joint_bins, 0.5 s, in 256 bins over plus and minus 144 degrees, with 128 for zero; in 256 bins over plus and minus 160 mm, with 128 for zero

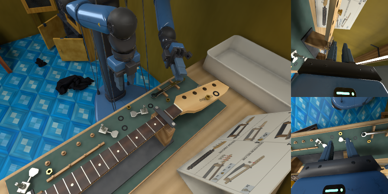R joints 1 -12 119 0 -107 -1, 355 -221 164, -1 -1 -100, 0 100 -1, 40. L joints -37 -13 88 25 11 -103, 471 -56 194, 84 -53 -9, 18 11 98, 20. Torso joints 830. Base. Camera 697 -456 605, -44 44 -78, 66 75 6

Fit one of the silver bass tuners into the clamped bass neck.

112 136 117 127 133 145 108 122 123 119 128 146 122 54 128 128 128 128
